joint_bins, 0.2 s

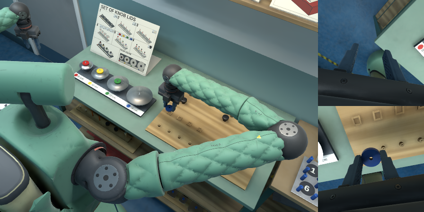R joints 111 48 -110 131 98 -78 80, 565 -147 142, 0 0 -100, -1 -100 0, 35. L joints 103 105 -93 123 92 -100 46, 450 665 181, 0 0 -100, 48 -88 0, 48. Torso joints 596. Base. Camera -149 -531 1124, 54 34 -77, 57 -82 4

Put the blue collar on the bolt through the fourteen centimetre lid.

126 107 132 120 131 131 140 1 128 128 129 128 128 127 128 112 127 128 128 128
